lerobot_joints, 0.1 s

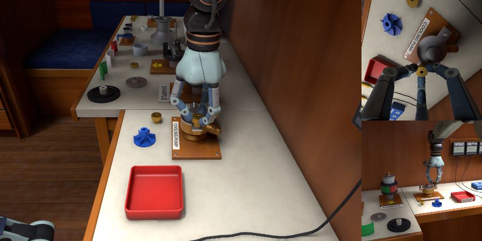R joints 7 35 69 1 66 1, 583 -68 94, 0 0 -100, 99 -14 0, 19, tips 0 -18 146, 15 10 146, -16 8 146. Torso joints 210. Camera 436 -530 410, 19 80 -56, 98 -22 2
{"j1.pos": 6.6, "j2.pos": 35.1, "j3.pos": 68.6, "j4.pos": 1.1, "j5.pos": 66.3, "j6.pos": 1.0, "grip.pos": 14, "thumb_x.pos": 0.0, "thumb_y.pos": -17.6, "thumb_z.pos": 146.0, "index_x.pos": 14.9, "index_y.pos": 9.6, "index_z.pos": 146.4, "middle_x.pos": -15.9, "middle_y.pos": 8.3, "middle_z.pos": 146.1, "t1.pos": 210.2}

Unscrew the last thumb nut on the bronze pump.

{"j1.pos": 6.5, "j2.pos": 35.3, "j3.pos": 68.2, "j4.pos": 1.2, "j5.pos": 66.8, "j6.pos": -25.5, "grip.pos": 3, "thumb_x.pos": 0.0, "thumb_y.pos": -5.0, "thumb_z.pos": 140.6, "index_x.pos": -0.2, "index_y.pos": -3.1, "index_z.pos": 136.5, "middle_x.pos": 0.3, "middle_y.pos": 0.5, "middle_z.pos": 137.5, "t1.pos": 210.3}
